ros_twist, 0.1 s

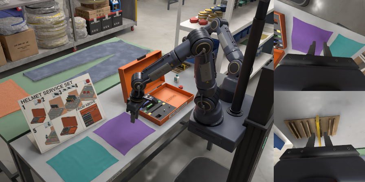R 609 -416 53, 25 -2 -97, 6 100 0, 30. L 300 483 182, 10 3 -99, -24 97 0, 25. Base. Camera -356 1205 976, 56 -63 -54, -75 -66 0

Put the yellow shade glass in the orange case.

right_twist: {linear: {x: 0.000, y: 0.000, z: 0.000}, angular: {x: 0.00, y: 0.00, z: 0.00}}
right_gripper: {position: 0.000}
left_twist: {linear: {x: 0.000, y: 0.000, z: 0.000}, angular: {x: 0.00, y: 0.00, z: 0.00}}
left_gripper: {position: 0.025}
cmd_vel: {linear: {x: 0.000, y: 0.000}, angular: {z: 0.00}}
